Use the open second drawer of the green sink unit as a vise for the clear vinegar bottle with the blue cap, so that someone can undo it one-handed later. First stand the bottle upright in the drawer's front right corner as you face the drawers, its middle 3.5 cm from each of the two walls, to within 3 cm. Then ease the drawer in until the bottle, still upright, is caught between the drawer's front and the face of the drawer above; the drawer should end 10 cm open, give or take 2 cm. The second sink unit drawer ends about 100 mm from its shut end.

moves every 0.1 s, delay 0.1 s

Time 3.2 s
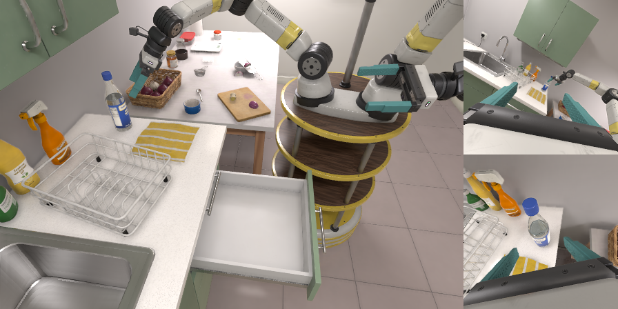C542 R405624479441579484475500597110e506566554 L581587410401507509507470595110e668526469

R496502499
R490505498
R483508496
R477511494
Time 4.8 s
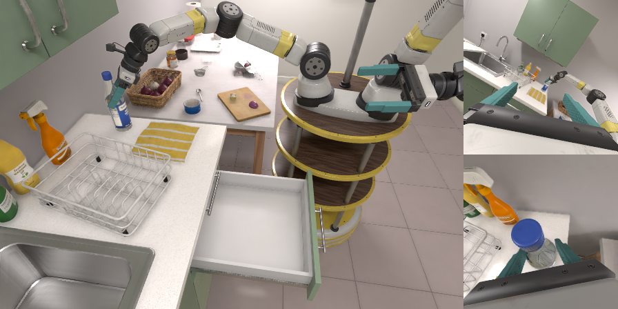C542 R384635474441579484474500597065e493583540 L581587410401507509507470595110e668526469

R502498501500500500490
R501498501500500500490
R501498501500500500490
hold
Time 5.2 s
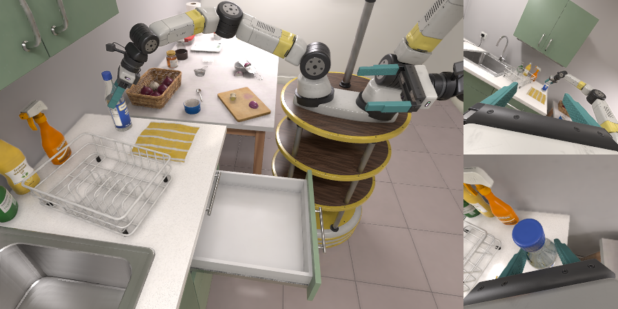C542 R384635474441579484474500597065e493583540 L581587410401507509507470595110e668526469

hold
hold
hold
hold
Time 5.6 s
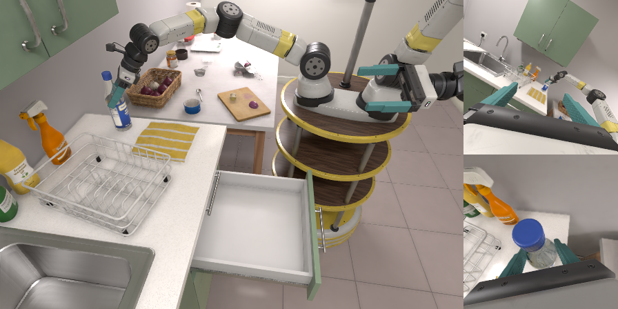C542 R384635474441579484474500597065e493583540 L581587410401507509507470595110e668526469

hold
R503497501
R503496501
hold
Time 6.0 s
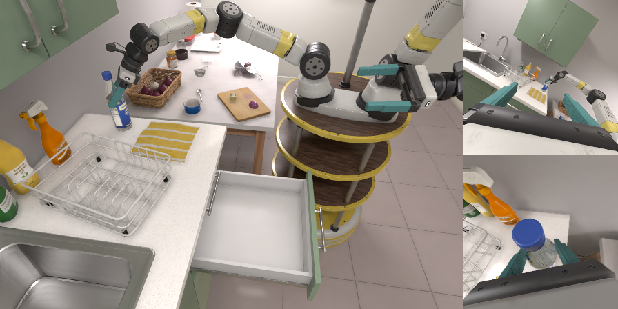C542 R384635474441579485474500597065e493583540 L581587410401507509507470595110e668526469

hold
R504490500 L502502500
R506482500 L502504500
R512474498 L502508499500500499500
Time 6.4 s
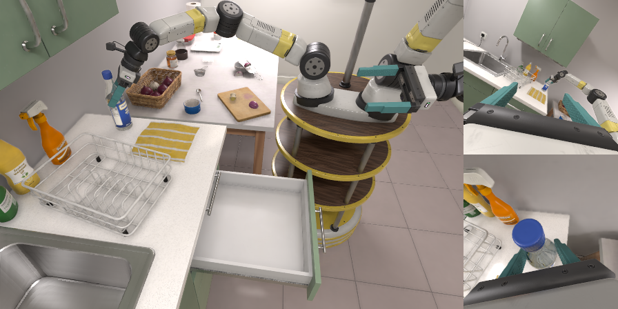C542 R385633474441579485474500597065e494582540 L581587410401507509507470595110e668526469

R520468496e510479503 L502512499500499498500
R532472492499495501500e513476512 L503517498499499497500
R541481489499490500500e515479520 L503521497499499496500
R547490488500487500500e515483524 L503525497499499495500
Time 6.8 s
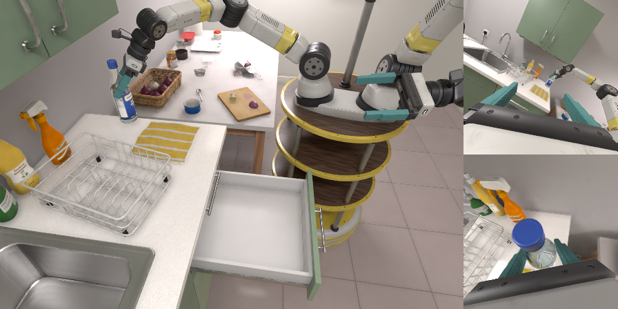C542 R395623471441579481470500595065e498574543 L581594408401511508505470595110e667527466

R552494485500484500500e515486525 L503528496499498494500
R553497485500482500500e514490525 L503530495499498494500
R553497485500482500500e512494523 L503530495499498493500
R552497486500482500500e510498521 L503530495499498493500
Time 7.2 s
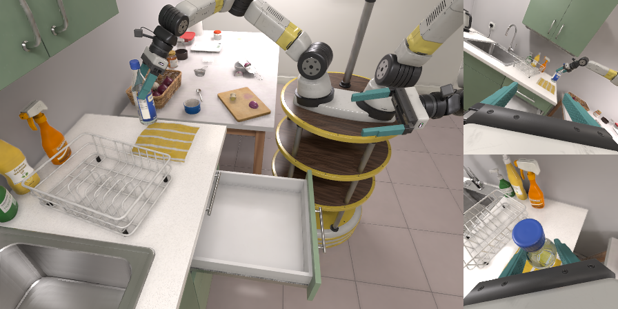C542 R417621464447579468447500585065e506567555 L582607406402520506500472596110e666529461

R551497486500481500500e508501519 L503530496499498493500
R548497487500481500500e505505518 L503531496499498492500
R547497487499481500500e502508516 L503531495499498491491
R546497487499481499500e500511514 L503531495499497491500
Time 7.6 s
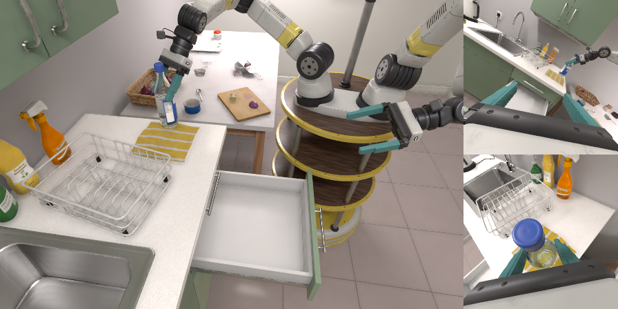C542 R438621457458579455426499567065e510566564 L583621404405531503494474596110e665531455

R545497487499481500500 L504530495499497492476
R545497488500481500500 L504530495499498492500
R545496489500481500500 L504531495499498491476
R544496489499481500500 L503531495498497491500
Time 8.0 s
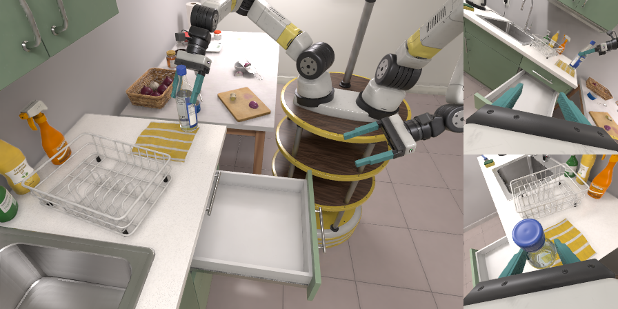C542 R458621451473579445410500543065e510571570 L584635401410543499487476596076e663533450

R544497489499481500500 L503530495498497491486
R544497489500481500500 L504530495499497491500
R544496488499481500500 L504531496499497491486
R544497489499481499500 L503531496499498491500
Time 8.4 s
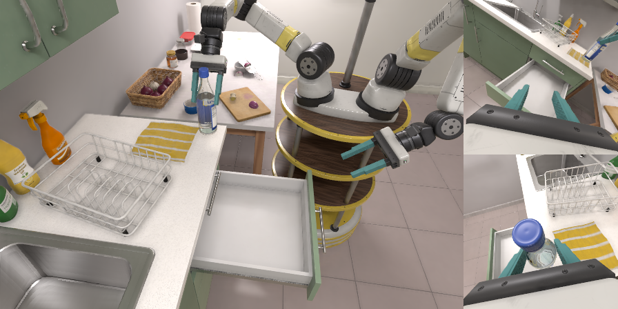C542 R477621446490579440401499516065e508576572 L585649399416554494480481596047e660536446

R544498490500481499500 L503530496499498491485
R545500490500481500500 L503530496498497491500
R545502490499481500500 L503530496498497492486
R544506491499482500500 L503530497499498492500
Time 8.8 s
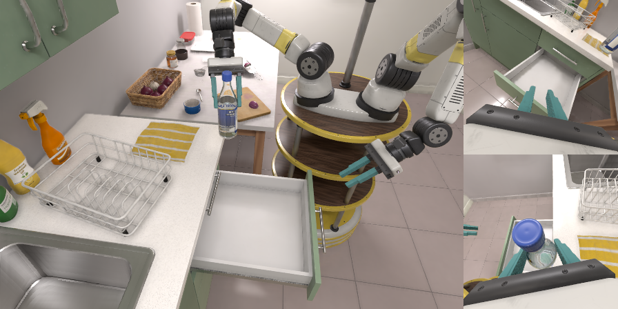C542 R496622441508579439401500487065e504582569 L585663397425565490475486596018e656540440

R543511492500482500500e485519484 L502530497499498492486
R543516493500482500500 L502530497499498492500
R541521494500482499500 L502530496499497492500
R539527496500483499500 L502530497499497492500
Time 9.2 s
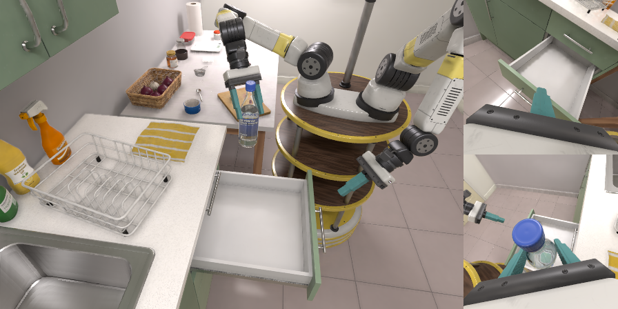C542 R515629437524579444408500460065e498590563 L586677395434574487470490595000e651545434

R537533498500483500500e489516483 L502530498499498493500
R534538499500483500500e492511484 L501529498498498493500
R532540500500484500500e493506483 L501529498498498493500
R530541501500486500500e494505482 L500529498499498494500
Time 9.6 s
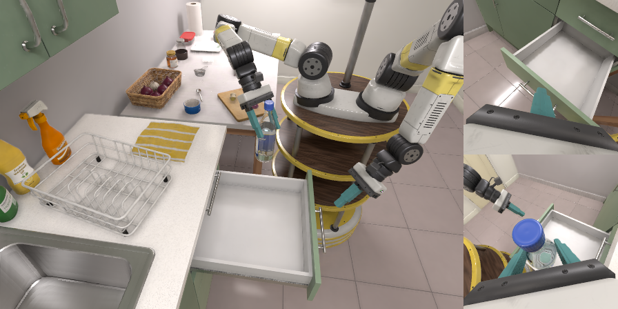C542 R531645435539579452422500437065e493597556 L586691394443580483466496594000e642551428

R529542501500488500500e495501481 L501529498499498495500
R527543501e496495481 L500528499499499495500
R527543501501498501500 L499526499499499496500
R527542501501500501500 L499522500
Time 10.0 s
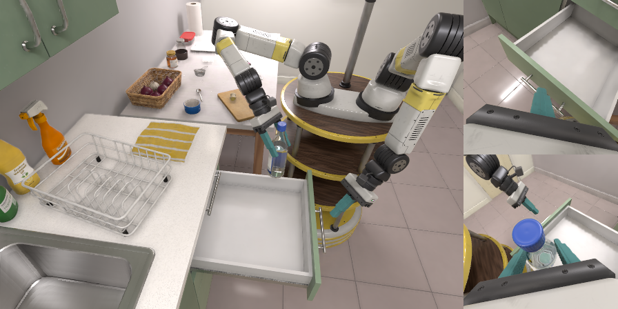C542 R543666434545578457432500427065e490598548 L585704393450584481464499593000e632560424

R527541500 L499519501
R524537500 L499516500
R521532500 L499514500
R518527500 L499513501
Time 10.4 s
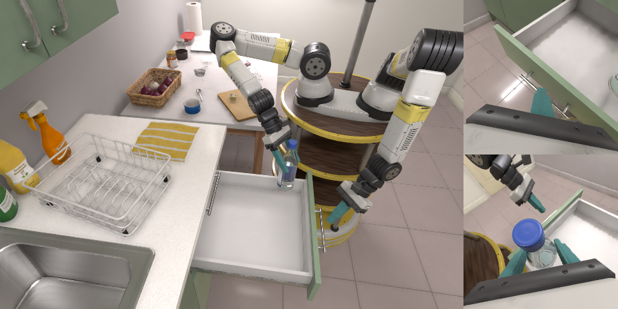C542 R555684434545579458432500427065e488601539 L584712392450585481464500593000e625567421

R516524501e498503476 L499512501
R513518501e500494476 L499509501
R509511501e500496482 L500505501
R504505501e500500491 L501502501
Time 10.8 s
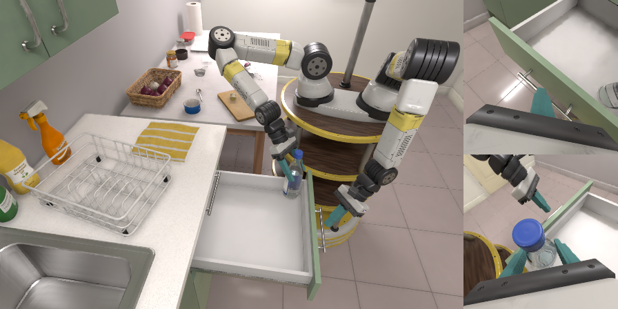C542 R561694433545579458432500427065e487602529 L584717393450585481464500593000e622572419

Re500501496
hold
R501497501
hold
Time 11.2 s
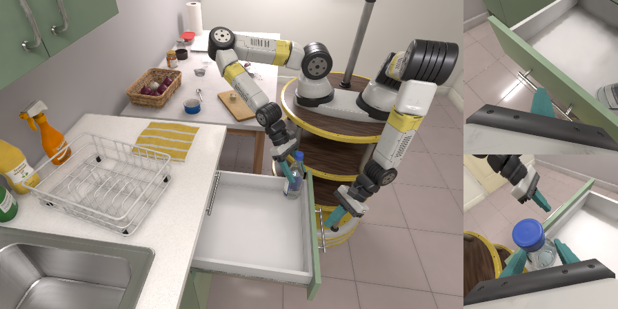C542 R561696433545579458432500427065e487602527 L584718393450585481464500593000e621573419

hold
R501498501 L501499501
R501499501
L501499501
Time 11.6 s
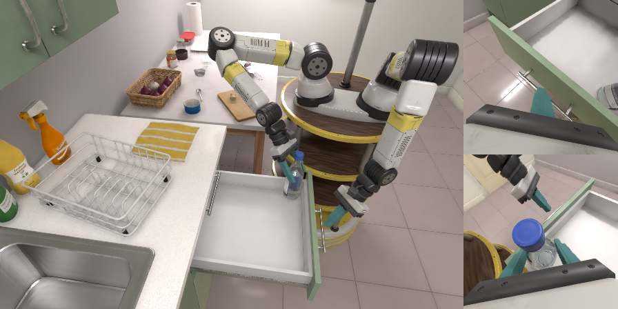C542 R561696433545579458432500427065e487602527 L584718393450585481464500593000e621573419

hold
hold
R503502502
R506506504
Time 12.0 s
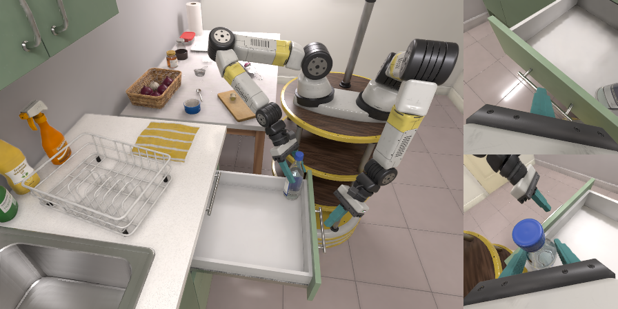C542 R561697433545579458431500427065e487602527 L584718393450585481464500593000e621573419

R509509505
R510510505
R510510506
R509510505
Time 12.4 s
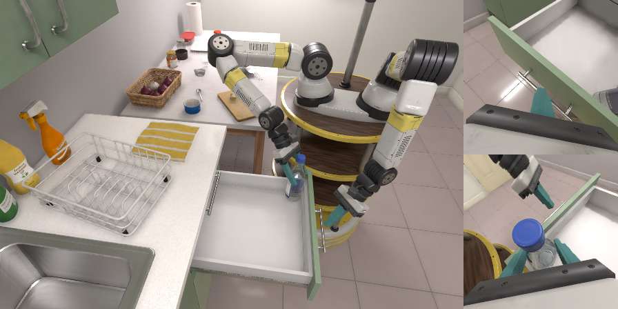C542 R565702435545579458431500427065e486608526 L584718393450585481464500593000e621573419

R506508504
R504506503
R503504502e500503496
R502503501e500498494
